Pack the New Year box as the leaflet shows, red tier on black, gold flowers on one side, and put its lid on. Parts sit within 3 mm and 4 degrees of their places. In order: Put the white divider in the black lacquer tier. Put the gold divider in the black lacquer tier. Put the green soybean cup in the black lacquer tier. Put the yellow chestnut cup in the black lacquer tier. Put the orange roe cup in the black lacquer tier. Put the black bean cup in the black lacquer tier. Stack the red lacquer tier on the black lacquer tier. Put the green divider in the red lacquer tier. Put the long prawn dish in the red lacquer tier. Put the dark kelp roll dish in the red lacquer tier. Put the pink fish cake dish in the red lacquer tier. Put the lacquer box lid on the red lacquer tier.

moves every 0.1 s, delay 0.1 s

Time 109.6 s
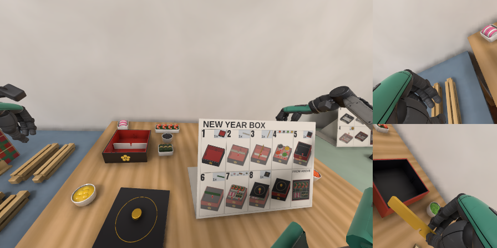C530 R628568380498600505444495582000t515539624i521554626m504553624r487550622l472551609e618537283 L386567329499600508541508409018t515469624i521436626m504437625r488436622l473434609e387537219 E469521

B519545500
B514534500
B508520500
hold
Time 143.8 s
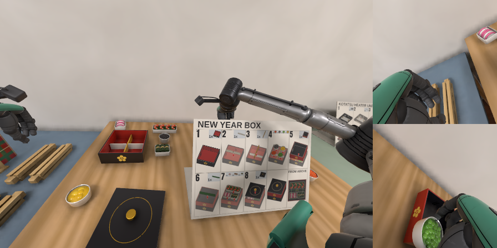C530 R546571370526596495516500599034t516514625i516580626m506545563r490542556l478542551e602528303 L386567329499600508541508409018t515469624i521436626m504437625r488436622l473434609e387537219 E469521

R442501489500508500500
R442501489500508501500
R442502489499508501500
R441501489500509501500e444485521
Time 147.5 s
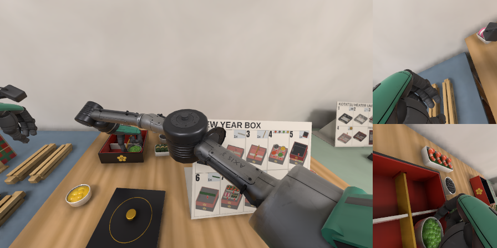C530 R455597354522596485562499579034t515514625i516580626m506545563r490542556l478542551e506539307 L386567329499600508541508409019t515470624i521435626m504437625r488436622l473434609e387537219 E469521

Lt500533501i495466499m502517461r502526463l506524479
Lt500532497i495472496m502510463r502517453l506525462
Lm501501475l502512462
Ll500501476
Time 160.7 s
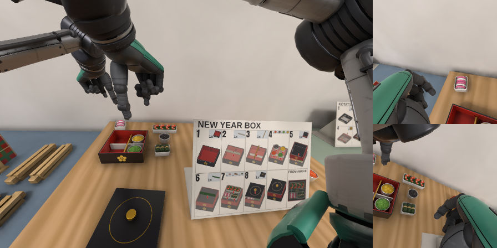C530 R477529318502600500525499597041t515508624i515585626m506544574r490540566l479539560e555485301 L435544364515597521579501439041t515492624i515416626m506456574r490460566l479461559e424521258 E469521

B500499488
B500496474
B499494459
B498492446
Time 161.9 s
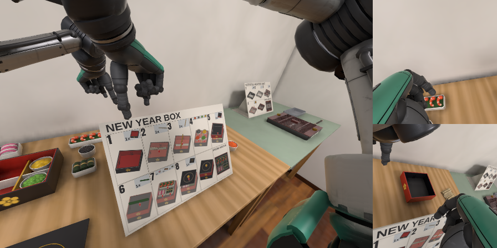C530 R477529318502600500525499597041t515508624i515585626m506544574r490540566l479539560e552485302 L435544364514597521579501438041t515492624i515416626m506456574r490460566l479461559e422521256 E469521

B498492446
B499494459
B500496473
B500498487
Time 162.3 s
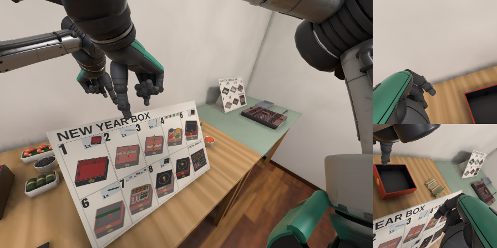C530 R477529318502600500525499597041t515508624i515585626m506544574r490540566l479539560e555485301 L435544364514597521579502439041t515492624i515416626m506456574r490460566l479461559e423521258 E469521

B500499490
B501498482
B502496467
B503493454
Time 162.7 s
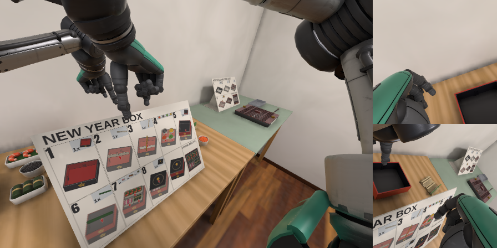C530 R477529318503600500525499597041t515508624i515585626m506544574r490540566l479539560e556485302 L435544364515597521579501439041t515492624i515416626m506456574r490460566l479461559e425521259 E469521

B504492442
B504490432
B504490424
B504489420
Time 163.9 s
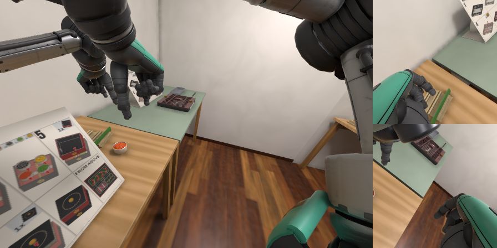C530 R477529318502600500525499597041t515508624i515585626m506544574r490540566l479539560e555485301 L435544364514597521579502439041t515492624i515416626m506456574r490460566l479461559e424521259 E469521

hold
hold
L499499499
hold
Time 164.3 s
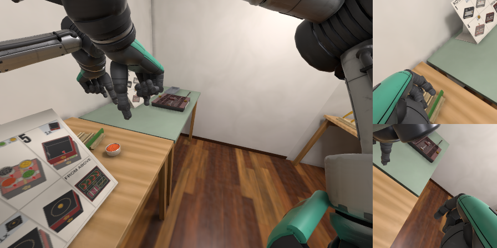C530 R477529318502600500525499597041t515508624i515585626m506544574r490540566l479539560e555485301 L435544364515597521579501439041t515492624i515416626m506456574r490460566l479461559e424521259 E469521

hold
hold
hold
hold
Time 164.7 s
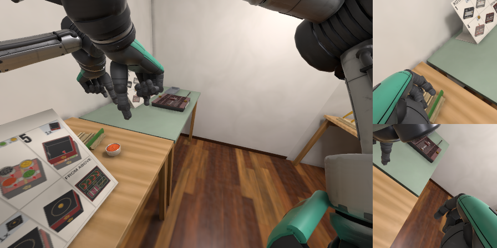C530 R477529318502600500525499597041t515508624i515585626m506544574r490540566l479539560e555485301 L435544364515597521579501439041t515492624i515416626m506456574r490460566l479461559e424521258 E469521

hold
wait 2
E512500
E535501
E567502
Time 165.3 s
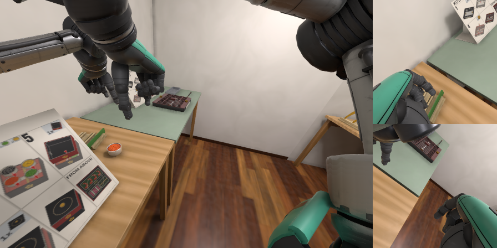C531 R481529319502600500529499596041t515508624i515585626m506544574r490540566l479539560e558485299 L440544366515597521577501436041t515492624i515416626m506456574r490460566l479461559e425521261 E471521

E600502
E629503
E652503
E666504
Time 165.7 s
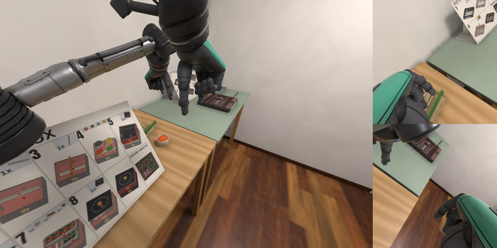C533 R522528319502600499567499574041t515508624i515585626m506544574r490540566l479539560e583484268 L506543379523597512541501409041t515492624i515416626m506456574r490460566l479461559e448520291 E497522

E670504
E665504
E651503
E628503
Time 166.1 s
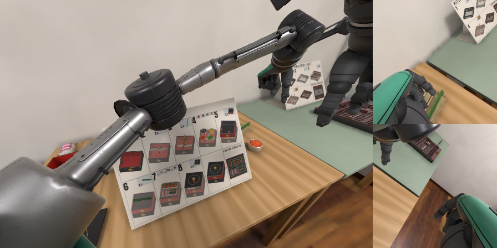C531 R575529286501600498599499516041t515508624i515585626m506544574r490540566l479539560e591485208 L600544344525597495476501403041t515492624i515416626m506456574r490460566l479461559e499521311 E536522

E597502
E561501
hold
hold
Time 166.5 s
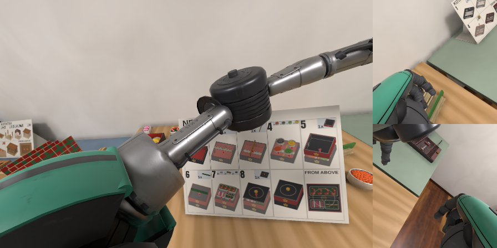C529 R590530260500600498599499484041t515508624i515585626m506544574r490540566l479539560e580486181 L631545307522597487446501416041t515492624i515416626m506456574r490460566l479461559e526522307 E555523

hold
hold
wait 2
L499508500502501502500t500502500i500497500
L498517501504502505500t500505500i500494500
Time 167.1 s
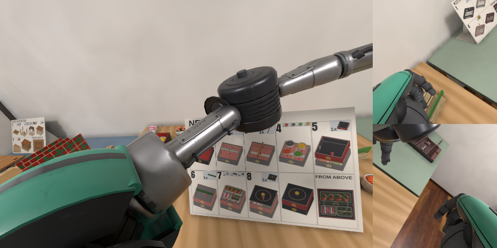C528 R591530258500600498598499481041t515508624i515585626m506544574r490540566l479539560e579486179 L633545303522597487444501417041t515492624i515416626m506456574r490460566l479461559e528522307 E556523

L497530501506504508500
L497538501508505511500
L496547501509506513500
L496548501510506513500
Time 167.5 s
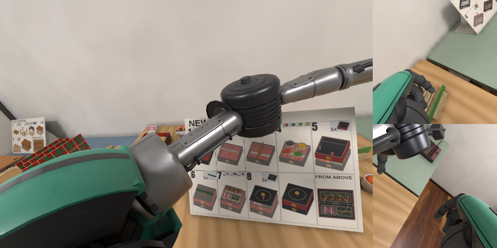C528 R591530258500600498598499481041t515508624i515585626m506544574r490540566l479539560e579486179 L632558304509599495439502421048t515496624i515410626m506456574r490460566l479461559e530527305 E556523

L495549502510506513500
L495548501510506513500e508515488
L495546501509506513500e508514486
L496542501509505511500
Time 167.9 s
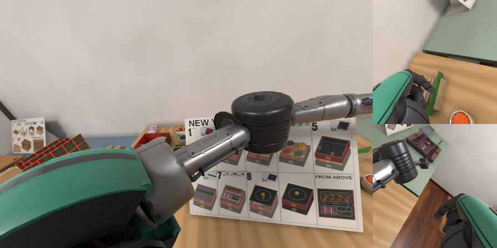C528 R591530258500600498598499481041t515508624i515585626m506544574r490540566l479539560e579486179 L629578305491599508432500426048t515496624i515410626m506456574r490460566l479461559e533534301 E556523

L497533501507504509500
L498522501505503506500
L499510500
hold
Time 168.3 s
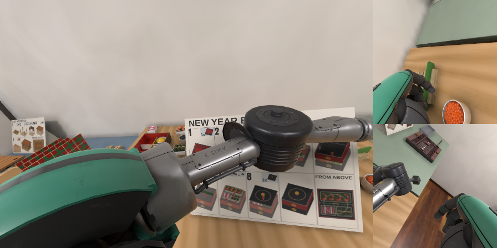C528 R591530258500600498598499481041t515508624i515585626m506544574r490540566l479539560e579486179 L628590306481597518428499430048t515496624i515410626m506456574r490460566l479461559e535539297 E556523

L499500499500500500500
hold
L500500500
hold
L500499500
hold
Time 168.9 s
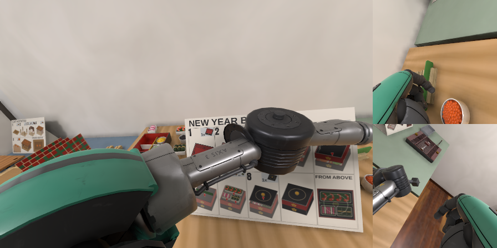C528 R591530258500600498598499481041t515508624i515585626m506544574r490540566l479539560e579486179 L628590306481596518428499430048t515496624i515410626m506456574r490460566l479461559e535539297 E556523

hold
L500499499
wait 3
L498505501
L496511501501500500500
L496519502
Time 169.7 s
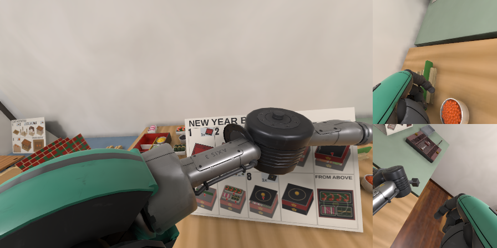C528 R591530258500600498598499481041t515508624i515585626m506544574r490540566l479539560e579486179 L627592306481596518428499430048t515496624i515410626m506456574r490460566l479461559e535539298 E556523

L497522501t500497500i500501500
L499521501t500498500i501500500e499515500
L500515500t500493500i500505500m500500498r500500499l500500499
L500508499t500499500i500503500m500501500r501500500l500500501
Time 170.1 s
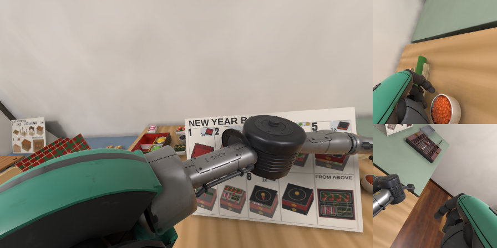C528 R591530258500600498598499481041t515508624i515585626m506544574r490540566l479539560e579486179 L626600306481596518428499430045t515493624i515411626m506456574r490460566l479461559e534544298 E556523

Lt500497500r500500499l500501500
Lt500502500m500500501r500500501l500500501
Lt500498500i500501500
Lt500493500i500506500
Lt500489500i500510500
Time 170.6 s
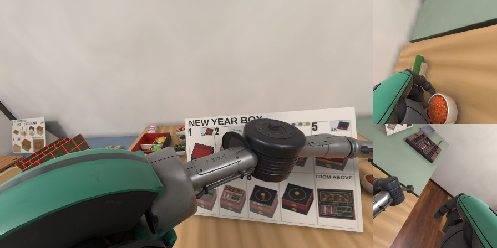C528 R591530258500600498598499481041t515508624i515585626m506544574r490540566l479539560e579486179 L626600306481596519428499430039t515490624i515415626m506457574r490460566l478461560e534545298 E556523

Li500510500
Lt500499500i500501500r500500499l500500499
Lt500495499i501505499m500500498r500500497l500500498
Lt500490499i501509499m500500497l501500497
Lm500500497r500500497
Lt501487499i501512499m500500497r500500497l501499497
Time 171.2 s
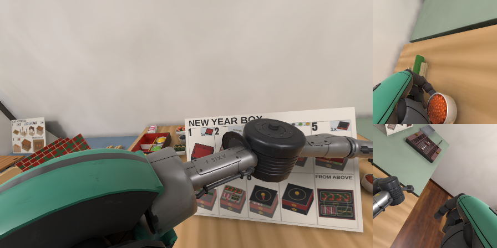C528 R591530258500600498598499481041t515508624i515585626m506544574r490540566l479539560e579486179 L626600306481596519428499430034t515486624i515419625m506456572r490460563l479461557e534545298 E556523

Lm500500497r500500497
Lm500500497r500500497l500500498
Lm500500497r500500497l500500498
hold
Li500513499m500500497r500499497l500499498
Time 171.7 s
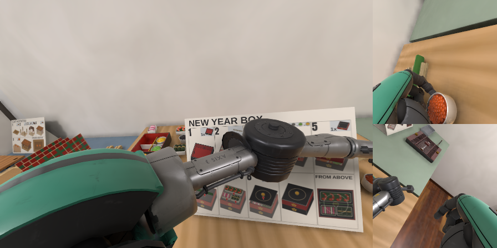C528 R591530258500600498598499481041t515508624i515585626m506544574r490540566l479539560e579486179 L626600306481596519428499430033t515486625i516419625m506456567r490460559l479460554e534545298 E556523

L500493500
L500483500m500500497l500499498
L499468501
L499455501m500499498r499499499l500499499
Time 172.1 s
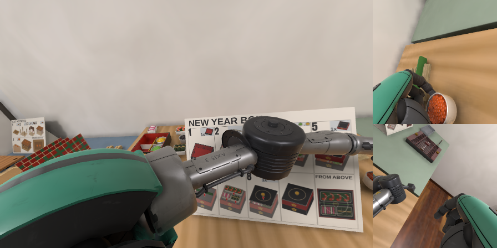C528 R591530258500600498598499481041t515508624i515585626m506544574r490540566l479539560e579486179 L626595307481596519429499430033t515486625i515419626m506456564r490459557l478459552e534542299 E556523

L498445504
L497441507
L495442514500499500500r500498499e496471504
L493444520500497500500e496471502
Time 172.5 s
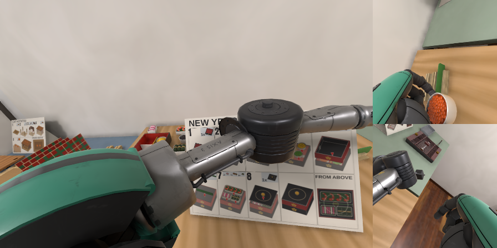C528 R591530258500600498598499481041t515508624i515585626m506544574r490540566l479539560e579486179 L626572309481596519428499430034t516486625i515419626m506455563r490458556l478458551e533532300 E556523

L490446527500494500500
L489449530500494501500
L487452534500493501500
L487453535500494500500
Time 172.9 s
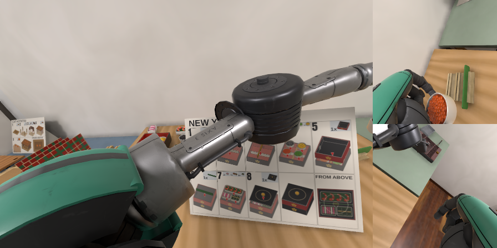C528 R591530258500600498598499481041t515508624i515585626m506544574r490540566l479539560e579486179 L621552321479596517434499425034t516486625i515419626m506455563r490457556l478458551e532522300 E556523

L485454537501494500500
L481456538501494500500
L475461538501494500500
L469466537501494500500
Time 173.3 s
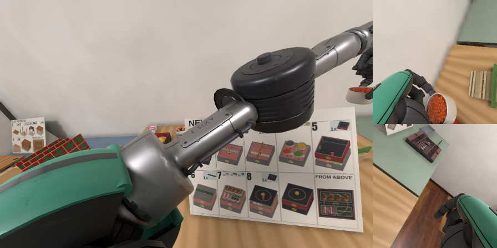C528 R591530258500600498598499481041t515508624i515585626m506544574r490540566l479539560e579486179 L614535336478596515441499420034t516486625i515419626m506455563r490457556l478458551e530515298 E556523

L462473537500494500500
L456481535500495500500t499488498e462493550
L450490532500495500500e455497554
L447498528500496500500e451501551
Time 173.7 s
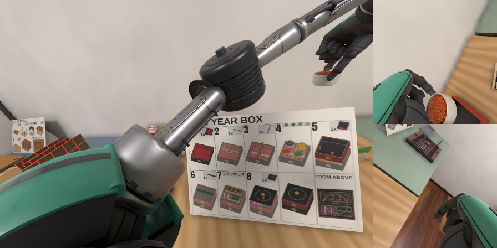C528 R591530258500600498598499481041t515508624i515585626m506544574r490540566l479539560e579486179 L600527348477596515446500416034t515486624i515419626m506455563r490457556l478458551e521512311 E556523

L445504525499496500500
L445507523499497501500
L445508522499497501500
L445508522499497501500
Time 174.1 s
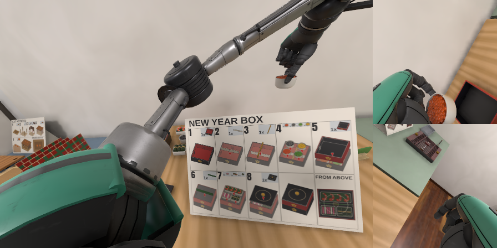C528 R591530258500600498598499481041t515508624i515585626m506544574r490540566l479539560e579486179 L579528359477596514450500413034t514486624i515419626m506455563r490457556l478458551e501514330 E556523

L445508523499497501500
L445508523499497501500e450509516
L445508522500497501500
L445508522500497500500
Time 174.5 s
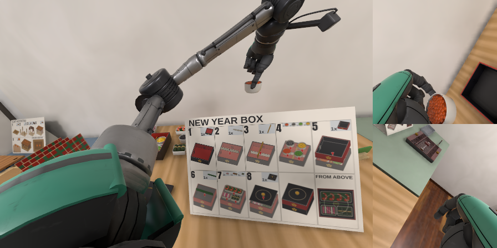C529 R590530257500600498598499482041t515508624i515585626m506544574r490540566l479539560e579486179 L554531369476596512454500411034t514486624i515419626m506455563r490457556l478458551e476519340 E556523

L445506522500497500500
L444507523499497501500
L445507523499497501500
L445507523499497501500
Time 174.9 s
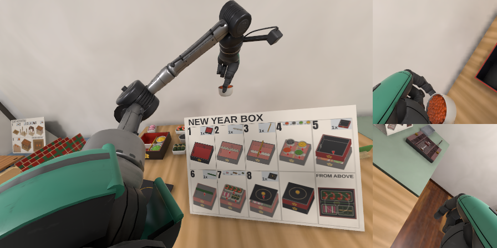C529 R590529257500600498598499482041t515508624i515585626m506544574r490540566l479539560e579486179 L534534377476596512457500410034t514486624i515419626m506455563r490457556l478458551e462524342 E556523

L445507523500497500500e456512493
L445507522500497500500
L445507522500497500500
L444509521500497501500
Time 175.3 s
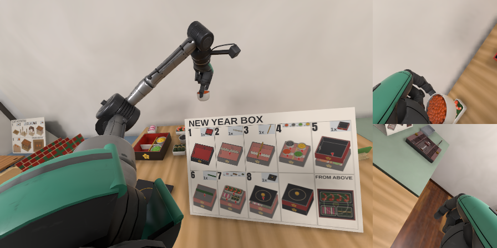C528 R591530258500600498598499481041t515508624i515585626m506544574r490540566l479539560e579486179 L513538386476596510461500408034t514486624i515419626m506455563r490457556l478458551e445530340 E556523

L444509519500496501500t502488499
L444511515500496501500
L443512511500492500500
L443514506500486500500
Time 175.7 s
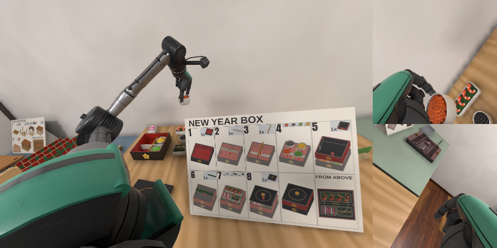C528 R591530258500600498598499481041t515508624i515585626m506544574r490540566l479539560e579486179 L490542393474596509465500406034t515486624i515419626m506455563r490457556l478458551e430535334 E556523

L445515502500482500500
L449517498500480500500e476513482
L452517494500480500500e479514481
L455518491500479500500e480513481
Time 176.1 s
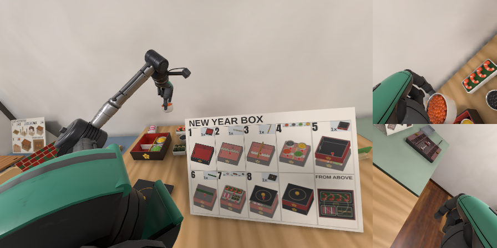C528 R591530258500600498598499481041t515508624i515585626m506544574r490540566l479539560e579486179 L467549393474596502493500400034t516486624i515419626m506455563r490457556l478458551e417542324 E556523

L457518489500479501500t499488499
L458517488500479501500
L458518487500479501500
L458518487500479500500
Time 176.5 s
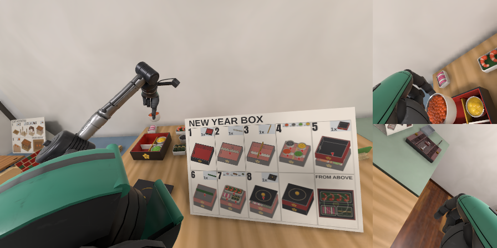C528 R591530258500600498598499481041t515508624i515585626m506544574r490540566l479539560e579486179 L449557389474596494522500402034t514486625i515419626m506455563r490457556l478458551e409545316 E556523

L460518488500480500500e484497478
L463518489500480500500e483488476
L468517490501481500500e486483479
L473518491500482501500e490486484
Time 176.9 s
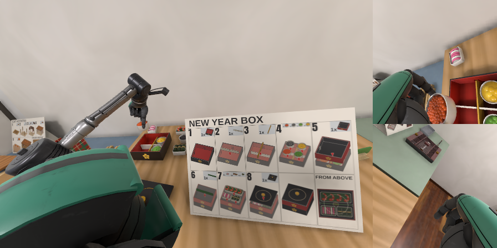C528 R590530258500600498598499481041t515508624i515585626m506544574r490540566l479539560e579486179 L434564384476596488548501412034t514486625i515419626m506455563r490457556l478458551e403541307 E556523

L479523493500487500500e492486486
L481536494
L486539495
L493533497500500500500
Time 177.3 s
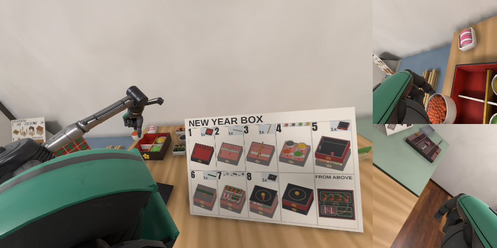C528 R591530258500600498598499481041t515508624i515585626m506544574r490540566l479539560e579486179 L427575382478596485558501419034t514486625i515419626m506455563r490457556l478458551e401538302 E556523

L499520499
L500509500t501487499
hold
hold
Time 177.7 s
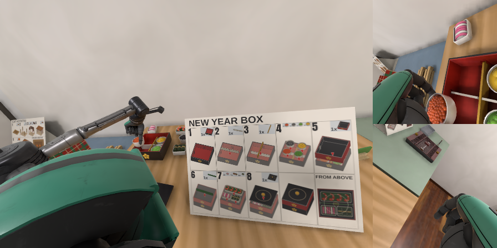C528 R591530258500600498598499481041t515508624i515585626m506544574r490540566l479539560e579486179 L426583381478596485558501419034t515486625i515419626m506455563r490457556l478458551e399539300 E556523

hold
L502506499
L503514498499500499500
L503523498
L502528499
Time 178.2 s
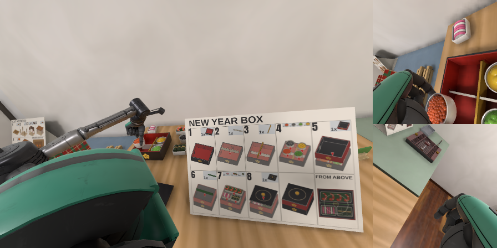C528 R591530258500600498598499481041t515508624i515585626m506544574r490540566l479539560e579486179 L427586381478596484558500419034t515486625i515419626m506455563r490457556l478458551e400539300 E556523

L501526499
L500520500
L500514500e500504500
L500511500
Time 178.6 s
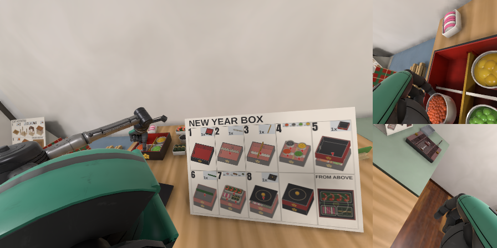C528 R591530258500600498598499481041t515508624i515585626m506544574r490540566l479539560e579486179 L427596381478596484558500419034t515486625i515419626m506455563r490457556l478458551e400539301 E556523

L500507499
hold
hold
hold
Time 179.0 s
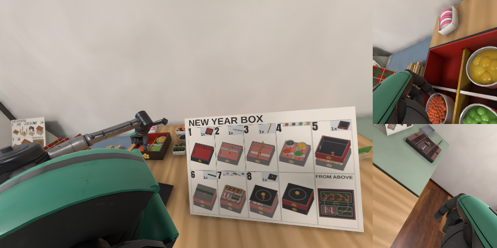C528 R590530258500600498598499481041t515508624i515585626m506544574r490540566l479539560e579486179 L427598381478596484558500419034t515486625i515419626m506455563r490457556l478458551e400539301 E556523

L500500500
Lt501494499i501506499
Lt501500500i500500501
Lt500501500i500499500
Lt500502500i500499500
Lt500502500i500498500
Lt500503500i500497500
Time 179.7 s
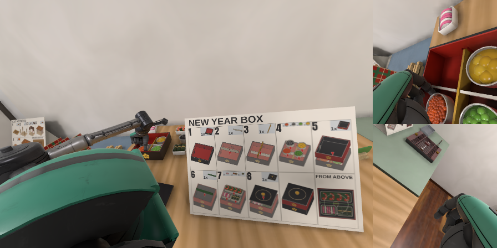C528 R590530258500600498598499481041t515508624i515585626m506544574r490540566l479539560e579486179 L427598380478596484558500419038t515489625i515416626m506455563r490457556l478458551e400539301 E556523

Lt500503500m500500501
Li500500499m500501505r500501502l500500503
L500494500m500500506r500502506l501502505
L500485500m500500506r500502504l501503504
L502473501m500500506r500502506l501502504
L506463502m500501505r500501505l500501504
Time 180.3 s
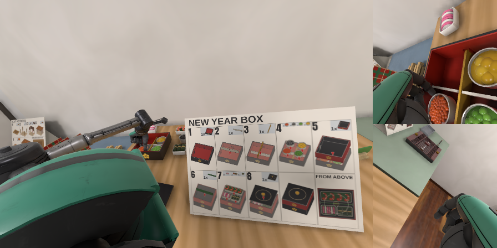C528 R590530258500600498598499481041t515508624i515585626m506544574r490540566l479539560e579486179 L427596380478596484558500419041t515491625i515416625m506456569r490459560l479460555e400539300 E556523

L512465503500504500500t500505500i500494501l500500503
L517478505500511500500r500500502
L524492507500517500500m500500501r500500501e503503506
L530499509500520500500r500500501
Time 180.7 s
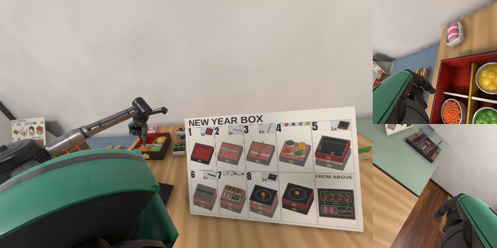C528 R590530258500600498598499481041t515508624i515585626m506544574r490540566l479539560e579486179 L432583382477596487550500414047t515495625i515410626m506457574r490460565l478461559e400538302 E556523

L535501510500520500500
L535503509500520500500t500501500
L536502509500520500500
L535502509500520500500
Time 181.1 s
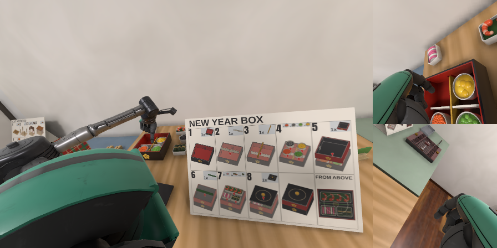C528 R591530258500600498598499481041t515508624i515585626m506544574r490540566l479539560e579486179 L446584386474596493525500403048t515496625i515410626m506457574r490460566l478461559e403539307 E556523

L535501510500520500500e508503513
L535501510500520500500
L535501510500520500500
L535501510500520500500
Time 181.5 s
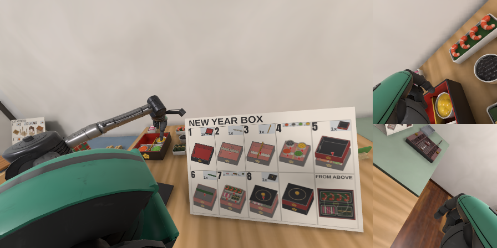C528 R590530258500600498598499481041t515508624i515585626m506544574r490540566l479539560e579486179 L460585390473596500497499400049t515497625i515410626m506457574r490460566l478461559e406539312 E556523

L535501510500520499500
L535501510500520499500
L532502509500520500500
L529502508500520500500
